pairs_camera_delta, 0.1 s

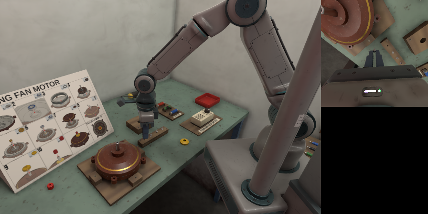R -59 106 796, -5 86 50, -17 -50 85, 7. Camera 590, 5 -86 -51

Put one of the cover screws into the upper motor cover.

position x=+0 y=+14 z=-49 rotation rx=-0.1 ry=-8.3 rz=-4.7 grip=-7
